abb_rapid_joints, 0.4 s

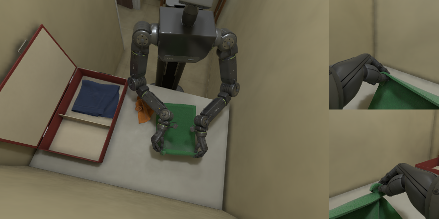R joints 16 11 -39 96 -46 -66 121, 598 -103 140, 77 24 -59, 47 -84 28, 1, tips 12 32 105, 19 44 106, 4 46 107, -10 38 102, -23 40 92. L joints 30 27 -51 95 -20 -51 117, 629 97 140, 60 -47 -64, -75 -60 -26, 0, tips 10 -36 105, 19 -44 106, 2 -44 106, -10 -38 102, -23 -40 92. Torso joints 784. Base. Camera 709 -176 1097, -35 10 -93, 1 99 10
T_ROB_R: MoveAbsJ [16.2,10.8,-38.8,96.2,-45.8,-65.6,120.6], vmax, fine, tool0;
T_ROB_R: g_MoveTo 0.6;
T_ROB_R: Set_thumb [12.4,32.0,104.5];
T_ROB_R: Set_index [18.7,44.3,106.2];
T_ROB_R: Set_middle [3.8,46.0,106.7];
T_ROB_R: Set_ring [-10.3,37.9,102.0];
T_ROB_R: Set_little [-23.4,39.5,91.9];
T_ROB_L: MoveAbsJ [29.6,27.1,-51.0,94.5,-20.4,-50.9,117.1], vmax, fine, tool0;
T_ROB_L: g_MoveTo 0.0;
T_ROB_L: Set_thumb [10.3,-35.9,105.0];
T_ROB_L: Set_index [18.8,-44.2,106.2];
T_ROB_L: Set_middle [2.3,-43.9,105.8];
T_ROB_L: Set_ring [-10.1,-38.2,102.4];
T_ROB_L: Set_little [-23.2,-40.3,92.0];
Set_torso [783.9];
Set_base [0.0,0.0,0.0];

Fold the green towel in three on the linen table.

T_ROB_R: MoveAbsJ [16.6,10.7,-38.7,95.5,-45.7,-65.3,120.7], vmax, fine, tool0;
T_ROB_R: g_MoveTo 0.0;
T_ROB_R: Set_thumb [17.7,67.9,83.4];
T_ROB_R: Set_index [14.5,19.8,93.7];
T_ROB_R: Set_middle [4.2,33.0,99.7];
T_ROB_R: Set_ring [-10.2,37.7,102.0];
T_ROB_R: Set_little [-23.3,39.5,91.9];
T_ROB_L: MoveAbsJ [29.9,26.9,-51.0,93.7,-20.2,-50.5,117.1], vmax, fine, tool0;
T_ROB_L: Set_thumb [18.1,-74.0,82.1];
T_ROB_L: Set_index [15.3,-22.2,95.3];
T_ROB_L: Set_middle [4.3,-31.9,99.2];
T_ROB_L: Set_ring [-10.1,-38.2,102.3];
T_ROB_L: Set_little [-23.1,-40.8,92.0];
Set_base [-1.0,0.1,0.0];
